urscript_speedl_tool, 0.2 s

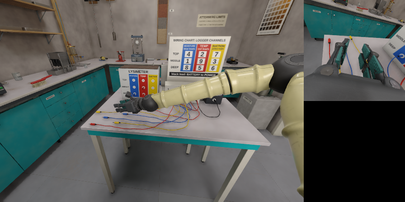R -191 356 603, -81 35 48, 51 0 86, 39. Base. Camera 1318, 0 47 88, 100 0 0

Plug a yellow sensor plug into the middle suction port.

speedl(in_tool([-0.131, -0.133, 0.030, 0.49, 0.01, -0.17]), a=5)
rq_move(167)
set_base([0.000, 0.000, 0.00])
